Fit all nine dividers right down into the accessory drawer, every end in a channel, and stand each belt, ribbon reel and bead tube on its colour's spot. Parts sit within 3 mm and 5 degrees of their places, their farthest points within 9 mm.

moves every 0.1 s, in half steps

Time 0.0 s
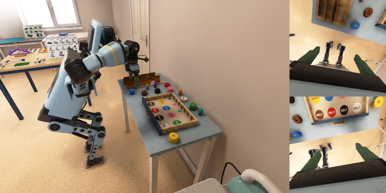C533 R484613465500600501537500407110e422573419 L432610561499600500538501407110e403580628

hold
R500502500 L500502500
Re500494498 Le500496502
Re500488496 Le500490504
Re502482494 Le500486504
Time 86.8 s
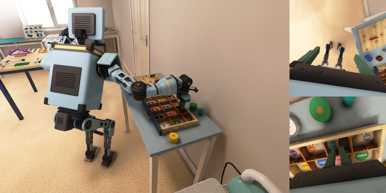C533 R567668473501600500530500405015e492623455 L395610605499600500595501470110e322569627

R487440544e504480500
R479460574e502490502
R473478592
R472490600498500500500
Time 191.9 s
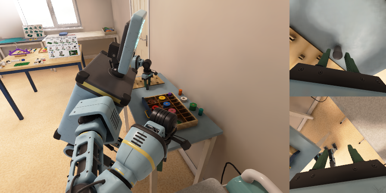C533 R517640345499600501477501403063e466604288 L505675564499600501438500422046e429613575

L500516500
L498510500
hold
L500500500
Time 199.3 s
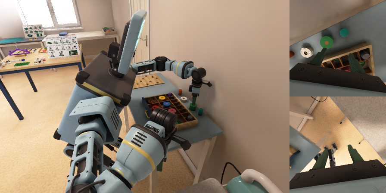C533 R517641345499600501476501403063e466604288 L588660476499600500477500403070e531607529

L523524560500444500500e490506522
L521540552500452500500e492512516
L512544530500472500500e494516510
L504540510
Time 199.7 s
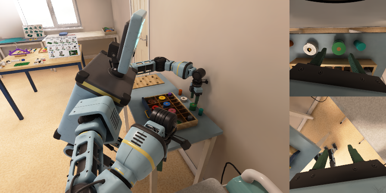C533 R516640345499600501476501403063e466603288 L592666486499600500510500400070e530609532

L500524500
L500510500
hold
hold
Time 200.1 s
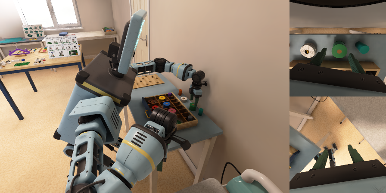C533 R517640345499600501476501403063e466603288 L592671487499600500511500401070e530611532

hold
L500502496
L500506494
L500512494
L502518494
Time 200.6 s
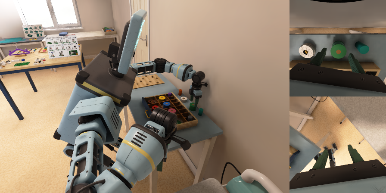C533 R517641345499600501476501403063e466603288 L592672486499600500511500401070e530611532

L502524494
L500528498
L498526500
L500520502500498498500
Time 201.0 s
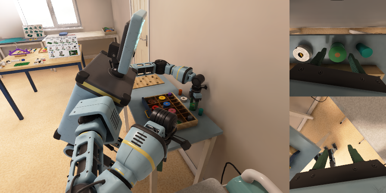C533 R517641345499600501477501403063e466603288 L592678485499600500511500401070e530614531

L500514500
L500508500
hold
hold
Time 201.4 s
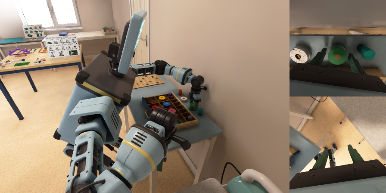C533 R517641345499600501476501403063e466603288 L592680485500600500511500401070e530615531

L500500500500500500479
hold
hold
hold
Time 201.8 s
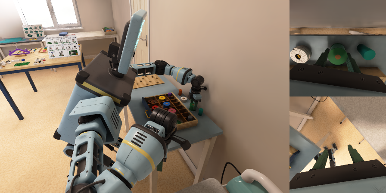C533 R517641345499600501476501403063e466603288 L592680485500600500511500401052e530615531

hold
hold
L500486500500500500496
L500466500
L500438500
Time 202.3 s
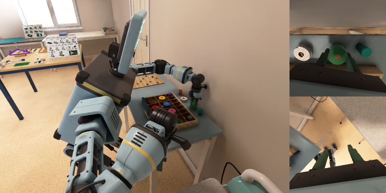C533 R517641345499600501476501403063e466603288 L592675485500600500511500401052e530614531

L498418498e498458504
L494414494500504500500e502456500
L486424486502508502500e500464498
L465448463502516502500e500472496
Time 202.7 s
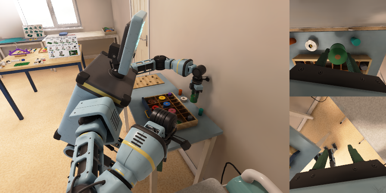C533 R517641345499600501477501403063e466604288 L590658483500600501507501400052e530606532

L445466439500524500500
L433486427500530500500
L429498425500532502500
L429500421498532502500
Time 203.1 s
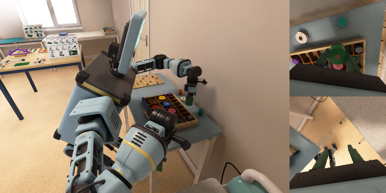C533 R516641345499600501476501403063e466604288 L577655469500600501488501401052e531603530

L429502423498532502500
L429506423500532500500e512498472
L431510423500530500500e513494464
L437522431500528502500
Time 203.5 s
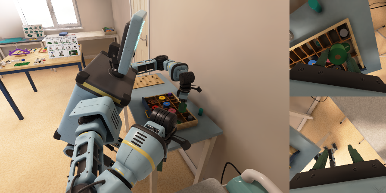C533 R517640345499600501476501403063e466604288 L560656451500600501463501407052e533603524

L447536443500524502500
L469542466500514500500
L488534486498506500500
L498522496
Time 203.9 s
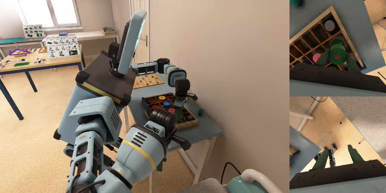C533 R517641345499600501477501403063e466604288 L554664444499600500454500411052e535607519

L500510500
hold
hold
hold
L502512502
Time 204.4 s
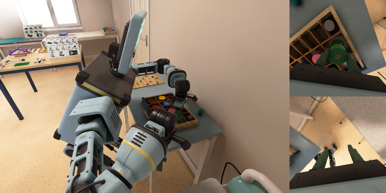C533 R517641345499600501476501403063e466604288 L554665444499600500454500411052e535608519

L502524500
L500538500
L500544500
L500540500
